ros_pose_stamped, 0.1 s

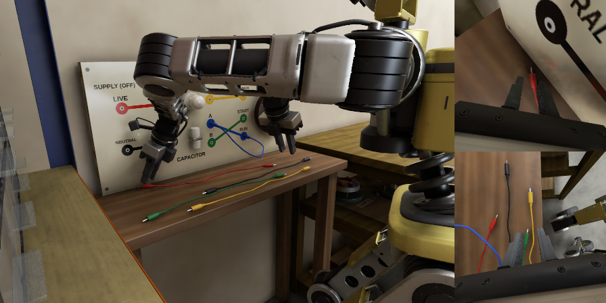R 297 -137 95, -7 -42 -91, -98 18 0, 26. L 608 134 39, 42 15 -89, 32 -95 -1, 26. Base. Camera -12 644 329, 54 -80 -28, -83 -55 -3
right_pose: {position: {x: 0.2975, y: -0.1372, z: 0.0954}, orientation: {x: 0.627, y: -0.748, z: 0.139, w: 0.166}}
right_gripper: {position: 0.0257}
left_pose: {position: {x: 0.6076, y: 0.1343, z: 0.0393}, orientation: {x: -0.961, y: -0.156, z: -0.226, w: 0.041}}
left_gripper: {position: 0.0257}
base: {forward: 0.0000, left: 0.0000, turn_left: 0.000}

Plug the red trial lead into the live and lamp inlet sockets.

left_pose: {position: {x: 0.6141, y: 0.1315, z: 0.0214}, orientation: {x: -0.966, y: -0.140, z: -0.215, w: 0.031}}
